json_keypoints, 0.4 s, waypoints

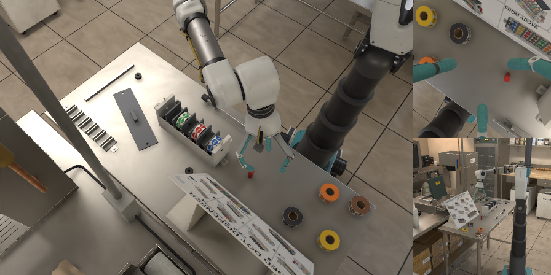R 458 -160 213, 5 28 -96, -19 -94 -29, 77, tips 0 -45 199, 39 23 200, -39 23 199. Base. Camera 855 -136 998, -43 -22 -88, -48 87 1
{"arm": {"points": [451.5, -193.9, 328.2, 467.3, -114.3, 227.3, 448.7, -205.7, 199.3], "thumb": [0.0, -45.3, 199.3], "index": [39.0, 22.5, 199.6], "middle": [-38.8, 22.6, 199.5]}, "base": [0.0, 0.0, 0.000]}

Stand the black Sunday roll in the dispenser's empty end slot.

{"arm": {"points": [487.4, -30.8, 316.3, 494.8, -0.7, 190.5, 475.0, -95.7, 204.8], "thumb": [0.0, -45.9, 199.4], "index": [39.1, 22.4, 199.6], "middle": [-38.9, 22.3, 199.5]}, "base": [0.2, 0.0, 0.000]}
